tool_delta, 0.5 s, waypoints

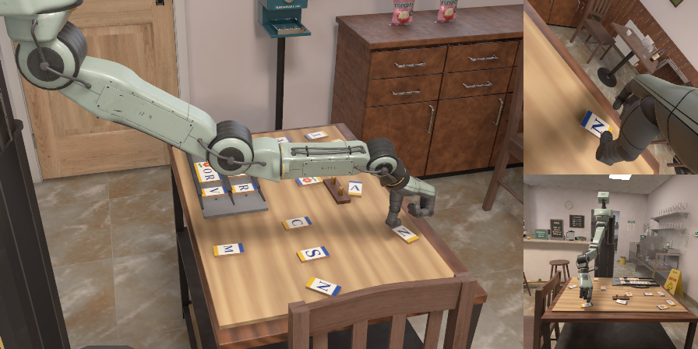R 387 885 1221, 6 100 -6, 85 -2 52, 31, tips 22 21 131, 21 91 133, 8 52 89, -14 49 80. Base. Camera 944, 1 52 85, 100 -1 0

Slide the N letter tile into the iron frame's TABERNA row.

R504497552500499501501t500500501i500500500m500500500r500500500 B500500500
